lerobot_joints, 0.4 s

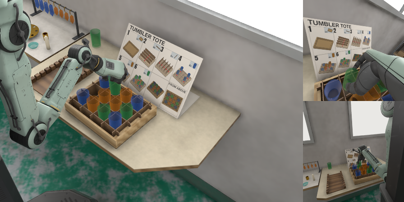R joints -27 -10 127 -22 -82 62, 493 147 151, 18 29 -94, 85 -53 -1, 31, tips 19 21 148, 20 89 150, 8 54 76, -14 51 68. Torso joints 752. Base. Camera -59 -839 1160, 43 55 -72, 81 -58 3
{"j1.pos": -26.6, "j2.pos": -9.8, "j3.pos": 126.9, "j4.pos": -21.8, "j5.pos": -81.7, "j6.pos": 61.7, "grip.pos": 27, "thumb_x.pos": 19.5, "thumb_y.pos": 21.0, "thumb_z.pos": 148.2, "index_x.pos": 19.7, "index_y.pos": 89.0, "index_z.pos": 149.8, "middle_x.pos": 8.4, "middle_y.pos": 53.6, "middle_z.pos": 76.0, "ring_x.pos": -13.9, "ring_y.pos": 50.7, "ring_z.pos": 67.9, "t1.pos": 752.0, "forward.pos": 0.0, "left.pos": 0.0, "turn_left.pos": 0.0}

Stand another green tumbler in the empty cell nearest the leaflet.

{"j1.pos": -26.4, "j2.pos": -12.0, "j3.pos": 121.9, "j4.pos": -22.3, "j5.pos": -74.9, "j6.pos": 64.3, "grip.pos": 14, "thumb_x.pos": 20.4, "thumb_y.pos": 33.7, "thumb_z.pos": 146.3, "index_x.pos": 21.3, "index_y.pos": 76.1, "index_z.pos": 147.8, "middle_x.pos": 8.4, "middle_y.pos": 53.6, "middle_z.pos": 75.9, "ring_x.pos": -13.8, "ring_y.pos": 50.7, "ring_z.pos": 67.8, "t1.pos": 752.1, "forward.pos": 0.1, "left.pos": 0.0, "turn_left.pos": 0.0}
